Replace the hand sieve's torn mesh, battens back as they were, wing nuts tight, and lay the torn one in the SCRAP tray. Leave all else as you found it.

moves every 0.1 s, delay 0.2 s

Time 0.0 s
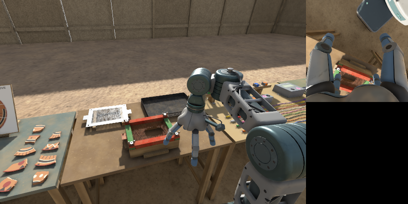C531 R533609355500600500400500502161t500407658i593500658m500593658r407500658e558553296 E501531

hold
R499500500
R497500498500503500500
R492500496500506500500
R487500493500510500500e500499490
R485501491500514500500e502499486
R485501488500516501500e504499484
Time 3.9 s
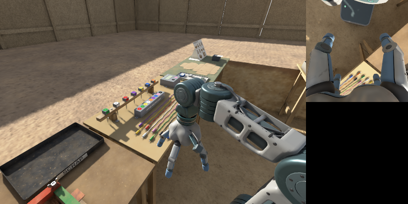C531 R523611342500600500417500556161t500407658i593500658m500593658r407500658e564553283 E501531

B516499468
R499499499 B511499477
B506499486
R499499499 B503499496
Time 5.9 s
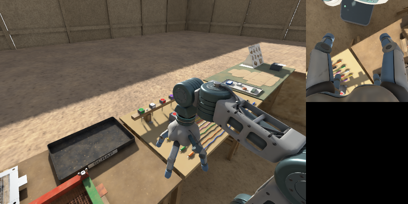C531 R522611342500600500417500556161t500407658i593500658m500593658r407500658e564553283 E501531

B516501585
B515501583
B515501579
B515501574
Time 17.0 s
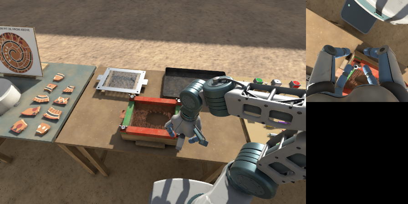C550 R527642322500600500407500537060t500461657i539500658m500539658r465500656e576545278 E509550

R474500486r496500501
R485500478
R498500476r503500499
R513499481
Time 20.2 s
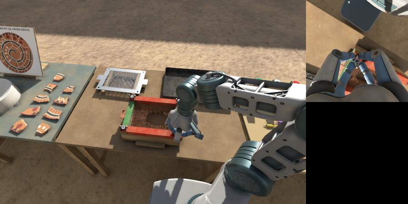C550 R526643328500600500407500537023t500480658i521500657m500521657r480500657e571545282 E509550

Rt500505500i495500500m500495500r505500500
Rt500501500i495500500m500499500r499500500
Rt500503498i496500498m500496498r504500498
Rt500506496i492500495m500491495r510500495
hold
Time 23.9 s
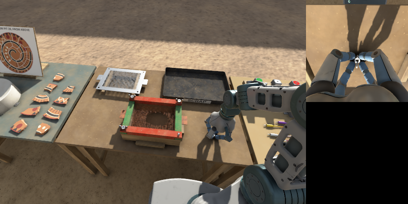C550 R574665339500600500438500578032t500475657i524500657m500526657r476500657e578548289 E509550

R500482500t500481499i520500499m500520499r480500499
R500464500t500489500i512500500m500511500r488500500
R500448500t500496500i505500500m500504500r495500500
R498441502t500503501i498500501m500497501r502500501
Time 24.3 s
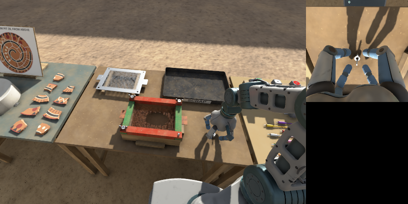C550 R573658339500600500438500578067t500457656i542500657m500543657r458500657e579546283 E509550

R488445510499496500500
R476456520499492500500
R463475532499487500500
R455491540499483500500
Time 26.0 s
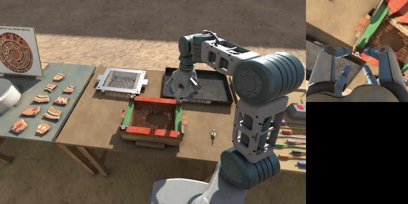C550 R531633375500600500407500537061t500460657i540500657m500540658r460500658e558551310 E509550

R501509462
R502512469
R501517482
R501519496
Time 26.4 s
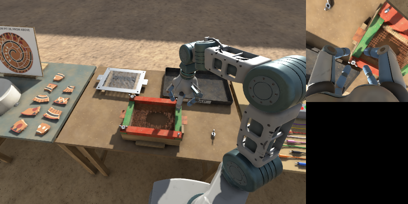C550 R531636363500600501407499536061t500460657i540500657m500540658r460500658e562548300 E509550

R505513514
R507505528e497510522
R500500529
R489500522500500500500
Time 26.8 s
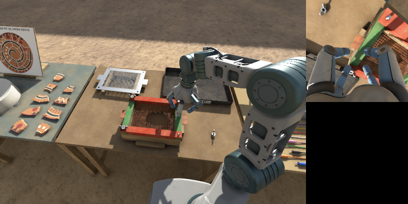C550 R532642362500600500407500537061t500460657i540500657m500540658r462500657e561548302 E509550

R477500510r496500501
R472500498
R475499486
R483500479
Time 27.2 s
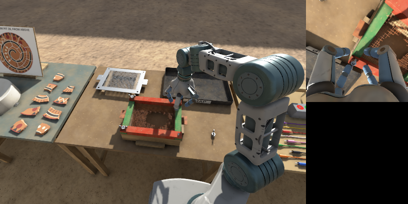C550 R529642371500600499407500537061t500460657i540500657m500540658r461500657e557552310 E509550

R496500477
R510500479r504500499
R522499489r505500499
R528499500r506500498
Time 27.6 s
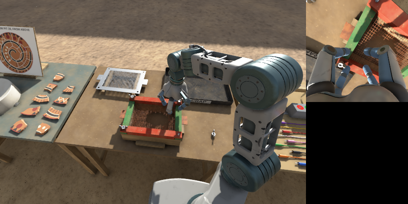C550 R522642364500600500407500536061t500460657i540500658m500540658r456500658e556550306 E509550

R527500512r505500499
R521501520
R507501524
R493500522r495500501
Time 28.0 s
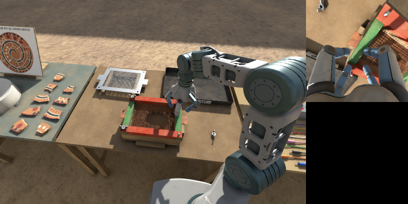C550 R532642364500600500407500536061t500460657i540500658m500540658r466500656e561549305 E509550

R480499513r494500501
R473500503r493500501
R473500490r494500501
R479499480r498500501
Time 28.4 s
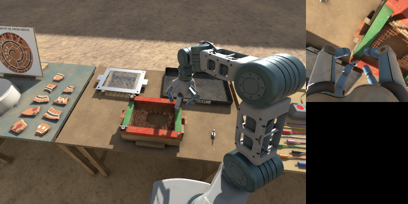C550 R529642371500600499407500537061t500460657i540500657m500540658r464500656e557551310 E509550

R492499476
R505500478r504500500
R519500486r506500499
R527500496r507500499
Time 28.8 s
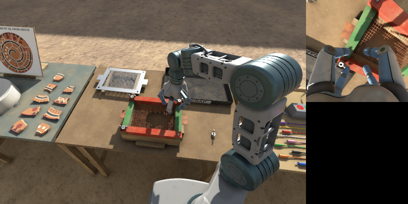C550 R521642365500600500407500536061t500460657i540500657m500540658r454500658e556550307 E509550

R528500509r507500499
R524500518
R512501524
R498501524r495500501
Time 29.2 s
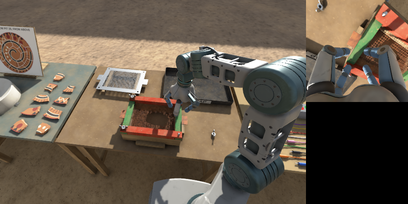C550 R531642364500600500407500536061t500460657i540500657m500540658r466500656e561549304 E509550

R483500516r494500501
R474499505r494500501
R473499493r494500501
R477500483r497500501
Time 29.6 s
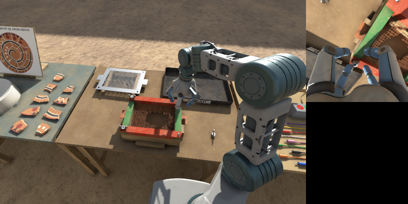C550 R530642371500600499407500537061t500460657i540500657m500540658r465500657e558551309 E509550

R488500477
R501500477r503500500
R516500483r505500499
R525500493r506500499
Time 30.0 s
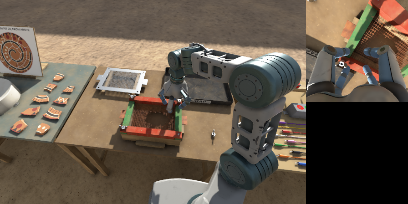C550 R522642364500600500407500536061t500460657i540500657m500540658r455500659e556549305 E509550

R528500506r506500498
R526500516r505500499
R516500523
R502500524r496500501
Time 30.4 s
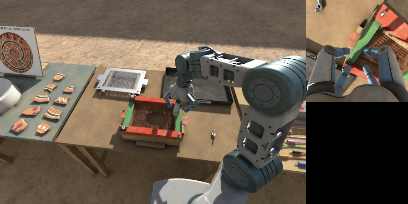C550 R529641362500600500407500535061t500460657i540500657m500540658r463500657e560548303 E509550

R486500518r494500502
R476500509r493500502e488506512
R472500497r493500502e490503503
R475500485
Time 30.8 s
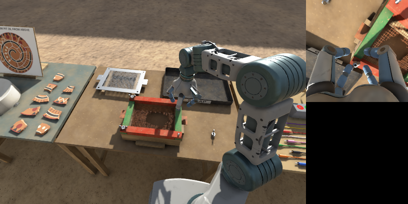C550 R530641371500600499407500537061t500460657i540500657m500540658r464500657e557551310 E509550

R485499478
R497499476500499500500
R513500482r504500499
R523500490r505500498
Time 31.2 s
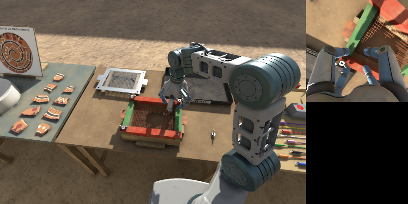C550 R522641365500600500407500536061t500460657i540500657m500540658r455500659e556550305 E509550

R528500502r506500498
R527500513r505500499
R519500521
R506500525
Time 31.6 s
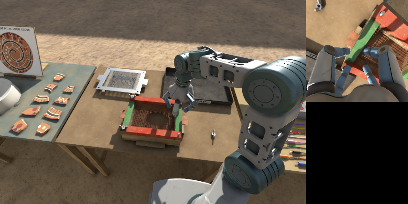C550 R530641362500600500406500535061t500460657i540500657m500540658r464500656e561549303 E509550

R489500520r498500501
R482500514t500505500i495500500m500495500r504500501
R492502512
R506503514t500505500i495500500m500495500r505500500
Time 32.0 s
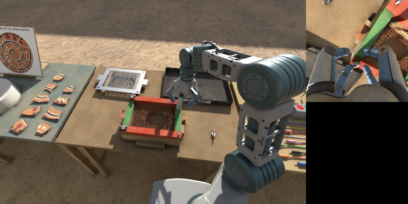C550 R531641370500600499407500536061t500460657i540500658m500540658r463500657e559551309 E509550

R509503510t500501500i499500500m500499500r502500500
R504501504t500504499i494500498m500494498r506500498
Rt500503500i497500500m500497500r501500500
Rt500503500i496500499m500495499r505500499
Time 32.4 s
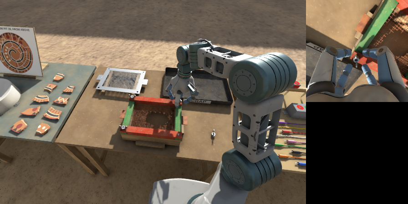C550 R531642375500600500407500536051t500465657i535500657m500535658r467500658e557552313 E509550

Rt500499501i502500501m500501501r499500501
Rt500500501i500500501m500501500
hold
hold
R500501499t500505500i495500500m500496501r504500500
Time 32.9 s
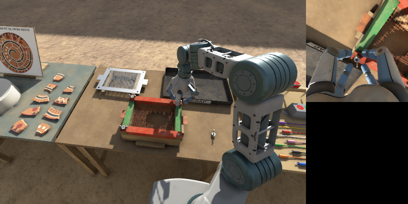C550 R531642375500600500407500536046t500468658i532500658m500532657r469500658e557552313 E509550

Rt500507500i494500500r506500500
Ri494500500
Rt500507500i494500500m500494500r506500500
Rt500507500i494500500m500494500r506500500
Rt500507500i494500500m500494500r506500500
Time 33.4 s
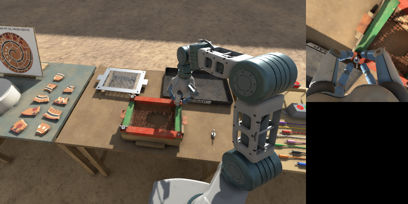C550 R531642375500600500407500536036t500474658i527500658m500529658r473500658e557552313 E509550

Rt500507500i494500500m500494500r506500500
Rt500507500i494500500m500494500r506500500
Rt500502499i494500500m500494500r506500500
Ri494500500m500494500r506500500
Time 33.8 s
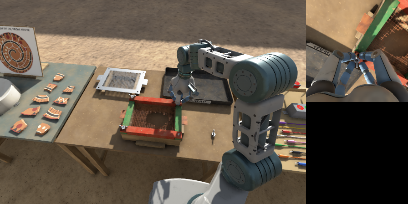C550 R531642375500600500407500536022t500482658i520500658m500522658r480500658e557552313 E509550

Ri499500499m500494499r501500499
R500501500t500503499i497500499m500498499r503500499
R500501500t500507498i492500496m500495497r508500496
Rt500509496i487500494m500490495r513500494
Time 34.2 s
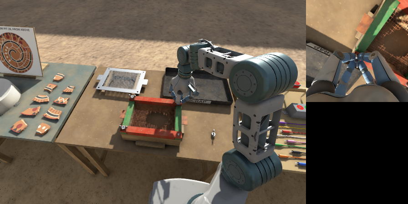C550 R531642375500600500407500536016t500482658i517500659m500517658r483500659e557552313 E509550

Rt500510495i485500492m500487493r515500492
R500499500i486500493
R500494500r514500493
R500488500
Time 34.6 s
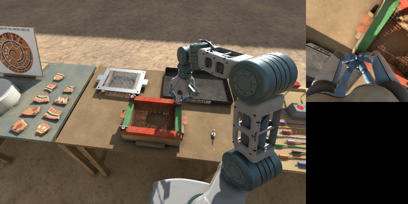C550 R531643375500600500407500536013t500484658i516500658m500516658r484500658e557552313 E509550

R504481497500501500500
R511477493500503500500
R528482483500507500500
R544493472500511500500
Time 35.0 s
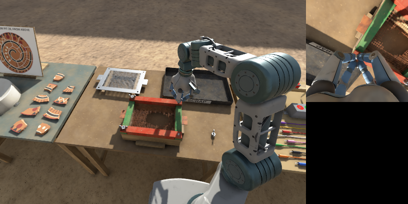C550 R532638375500600500407500536013t500484658i516500658m500516657r484500658e558551311 E509550

R552499466500514500500
R553500465499514500500
R552500466499513500500
R552500467499513500500
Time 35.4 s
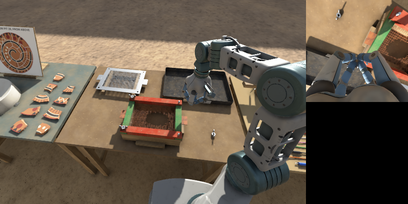C550 R548634365500600501413500550013t500484658i516500658m500516657r484500658e567547298 E509550

R552499466500513500500
R552501466500513499500
R551508467499513499500e516500471
R546518470499512500500
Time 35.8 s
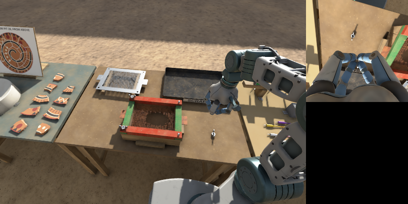C550 R573633348499600501426499567013t500484658i516500658m500516657r484500658e578545278 E509550

R533535479499509500500
R518549488500505500500
R507552496500502499500
R503545498
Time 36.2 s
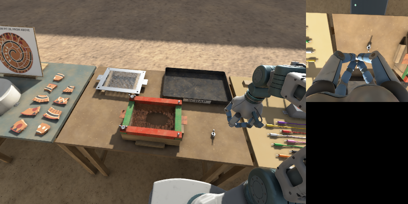C550 R589641338499600500437499577013t500484658i516500658m500516657r484500658e582545274 E509550

R500532500
R499522501
R499514501
R499510500
